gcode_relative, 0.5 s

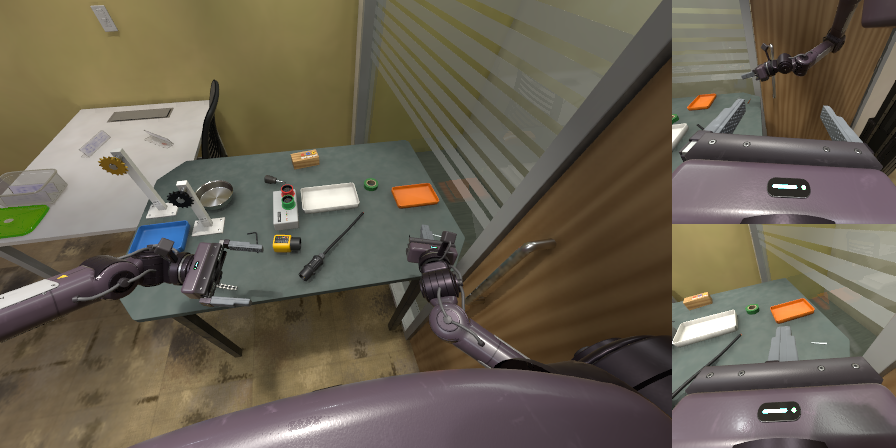R 493 -345 183, 90 -33 -29, -34 -94 -1, 0. L 406 113 263, -24 -97 -8, -97 24 -9, 110. Base. Head -11 52. Camera 128 -15 749, 61 -12 -79, -20 -98 0

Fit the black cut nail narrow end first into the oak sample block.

T1 G91 G1 X19.3 Y-6.9 Z-38.2 A3.2 B8.8 C0.8 S29.0
T2 G91 G1 X-0.5 Y0.2 Z0.1
